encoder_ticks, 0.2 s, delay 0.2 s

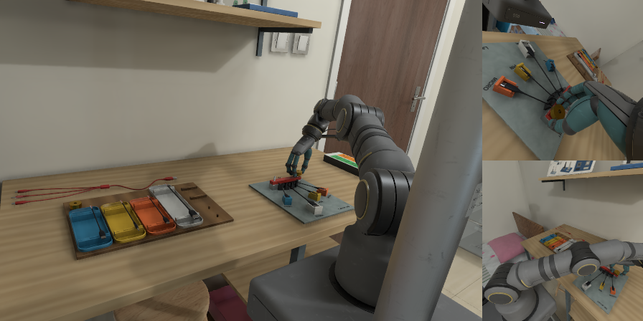R joints 38 67 7 35 22 102 -129, 496 -226 52, 0 0 -100, -9 100 0, 30, tips 13 18 104, 20 61 105, 5 61 106. Torso joints 474. Base. Camera -179 476 409, 77 -54 -33, -55 -83 9
2481,2807,2128,2444,2299,3212,583,30,13,18,104,20,61,105,5,61,106,474,0,0,2048

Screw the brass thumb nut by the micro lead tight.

2481,2803,2126,2448,2301,3208,595,20,13,23,104,20,56,105,5,55,106,474,0,0,2048
